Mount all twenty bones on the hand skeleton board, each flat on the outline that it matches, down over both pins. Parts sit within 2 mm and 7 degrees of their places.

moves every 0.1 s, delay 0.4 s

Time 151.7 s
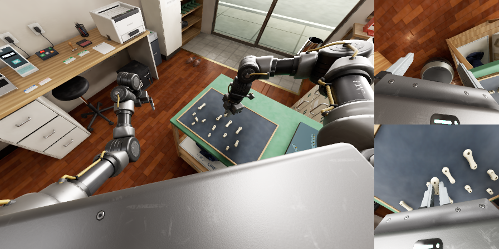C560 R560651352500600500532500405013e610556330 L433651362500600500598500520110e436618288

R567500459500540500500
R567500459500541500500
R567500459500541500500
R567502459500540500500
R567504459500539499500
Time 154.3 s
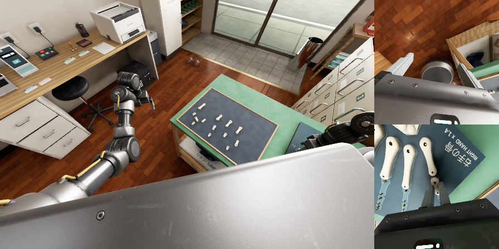C560 R645659300500600500401500489013e656550254 L433651362500600500598500520110e436618288

hold
hold
R500500500500501500510
R500500500500501500507
R500500500500500500500
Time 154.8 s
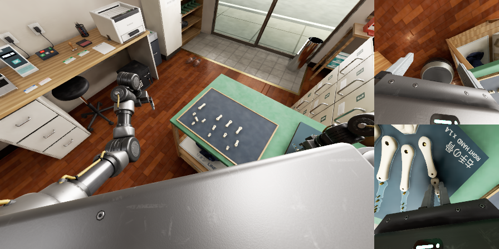C560 R646662300500600500401500489013e656551255 L433651362500600500598500520110e436618288

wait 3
R499498500
R500494500
R500488500
R500483500
R495480502500496500500
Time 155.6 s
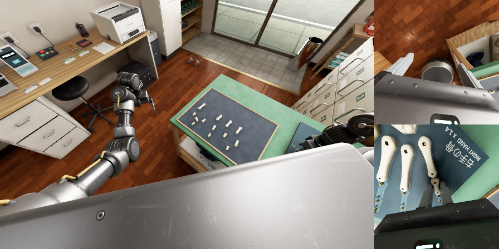C560 R646662300500600500401500489020e656551255 L433651362500600500598500520110e436618288

R490480505500491500500
R480484509500482500500
R470490514500473500500
R459496519500463500506
R450499524499455500500
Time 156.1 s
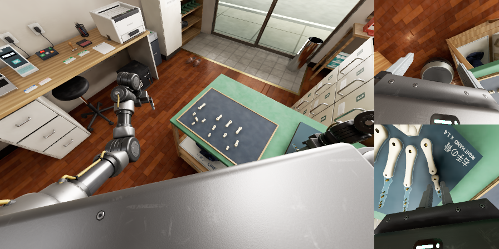C560 R644655300500600500401500486020e656549252 L433651362500600500598500520110e436618289

R445500526499450500500
R442500527500448500500
R442500527500447500500
R442500527500447500500e479508562
R441500527500447500500
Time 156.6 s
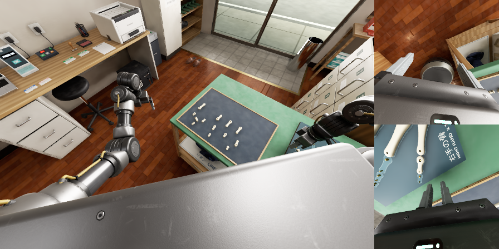C560 R630651307500600500418500443020e655550262 L433651362500600500598500520110e436618289

R443499528500448500500
R444500526500449500500
R446501525500451501500
R452503521500457500500
R461507518500465500500
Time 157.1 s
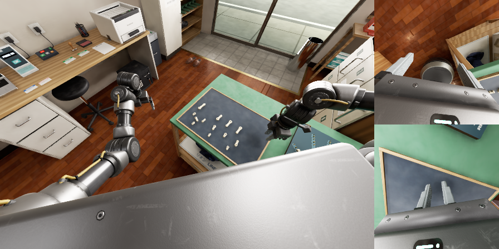C560 R602651320500600500493500400026e646554291 L433651362500600500598500520110e436618288

R473513512500475500500e476506525
R484519507500485501500
R493521503500493500500
R498521501
R500517500
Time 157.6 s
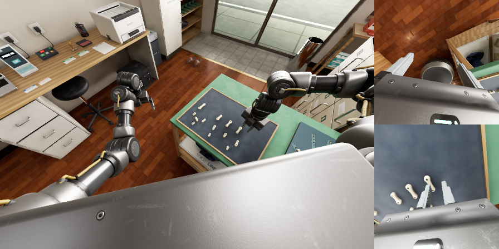C560 R576653332500600500567500426026e627559317 L433651362500600500598500520110e437618288

R499512500
R500506500
hold
hold
hold
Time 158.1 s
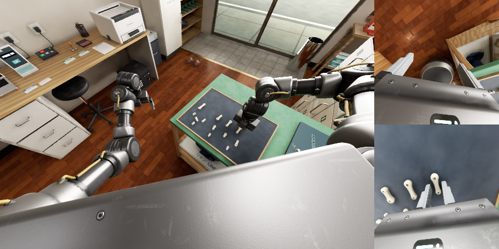C560 R573662334500600500574499433026e624563319 L433651362500600500598500520110e436618288

R500500500500500501474
hold
hold
hold
hold
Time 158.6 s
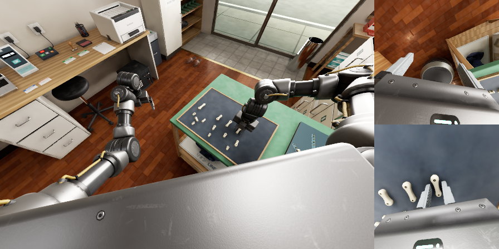C560 R573663334500600500574500433026e624564319 L433651362500600500598500520110e436618288

hold
R500497499
R500493499
R501486499
R503480499500503500500
R510476498500509499500
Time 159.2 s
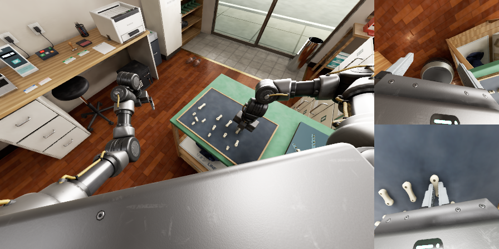C560 R573663334500600500574500433010e624564319 L433651362500600500598500520110e437618288

R519476495500517499500
R530481491500526500500
R542489488500535500500
R551495485500543500500
R556499484500548500500e535491451
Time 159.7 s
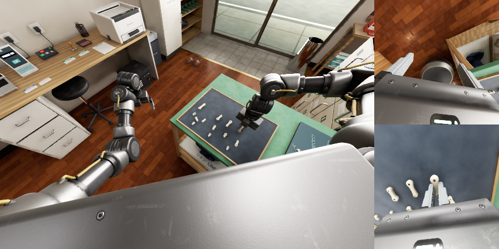C560 R577654333500600500566500425010e628559315 L433651362500600500598500520110e437618288

R558500483500550500500
R558500483500549500500
R558499483500550500500
R558499484500550500500
R559500484500550499500
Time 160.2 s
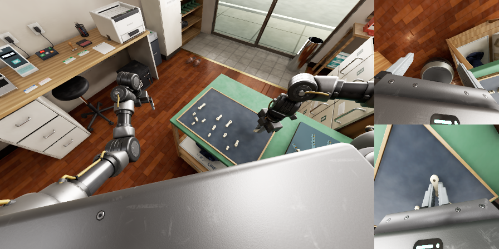C560 R598651327500600500511500401010e641556299 L433651362500600500598500520110e436618288

R559500484500550499500
R559500483500550499500
R558500483500550500500
R558501483500550500500e504498472
R558503483500550500500e503500477
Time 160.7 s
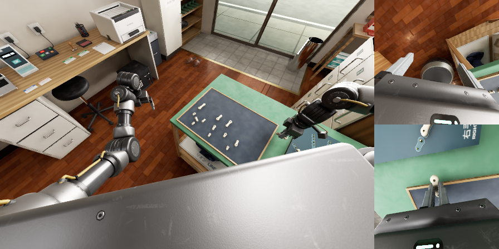C560 R626651319500600500433500426010e652553275 L433651362500600500598500520110e436618288

R554506485500546500500e501502483
R547509487500541499500
R538510489500532499500
R528510492500524499500
R517507495500514499500
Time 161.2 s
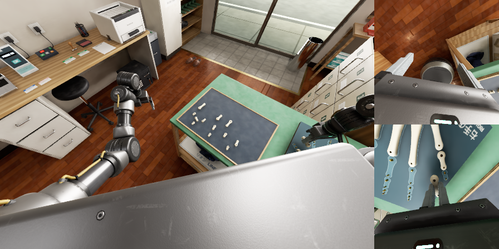C560 R654652311500600500400500501010e655551260 L433651362500600500598500520110e436618288

R508505498500507499500
R502503499
hold
hold
hold
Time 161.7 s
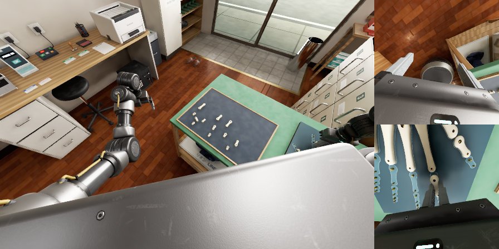C560 R669657307500600500410501543010e655551259 L433651362500600500598500520110e436618288

hold
R500502500
R500504499
R499505499500501501500
R499505500
R500506500
R500506500
